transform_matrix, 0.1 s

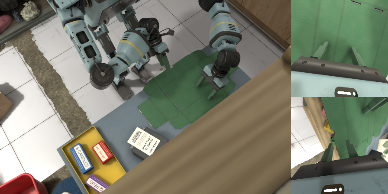R 425 -23 822, 58 -3 -82, 82 -5 58, 40. L 639 34 798, -3 -43 -90, -100 6 0, 69. Base. Camera 914 -464 1914, -35 22 -91, 63 77 -6
right matrix: 0.056 0.816 0.576 0.425 0.998 -0.046 -0.031 -0.023 0.001 0.577 -0.817 0.822; gripper: 0.040
left matrix: -0.056 -0.998 -0.029 0.639 -0.903 0.063 -0.426 0.034 0.427 0.002 -0.904 0.798; gripper: 0.069
base: 0.000 0.000 0.000

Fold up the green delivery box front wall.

right matrix: 0.056 0.817 0.574 0.435 0.998 -0.046 -0.031 -0.024 0.001 0.575 -0.818 0.805
left matrix: -0.054 -0.998 -0.036 0.639 -0.906 0.064 -0.419 0.034 0.420 0.010 -0.907 0.787; gripper: 0.070
